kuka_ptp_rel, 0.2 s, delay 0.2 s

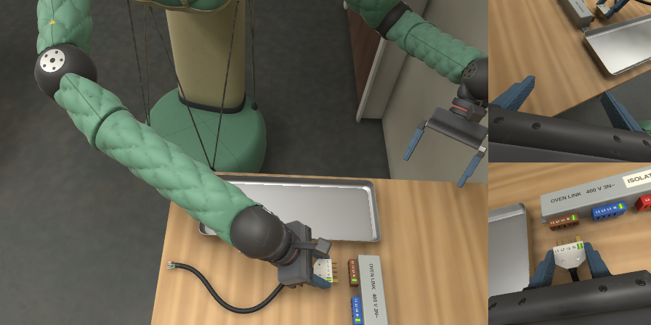R joints 74 -16 -86 51 -81 54 -43, 773 520 28, -12 63 -76, 98 18 0, 47. L joints -24 40 49 116 78 -78 143, 509 717 74, 69 -26 -68, -40 -91 -6, 110. Torso joints 629. Camera 1120 443 886, -54 -13 -83, -23 97 0

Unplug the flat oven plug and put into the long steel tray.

R: PTP_REL {A1 0.05, A2 0.01, A3 0.03, A4 0.03, A5 0.01, A6 0.03, A7 0.03}
R: GRIP(36.8)
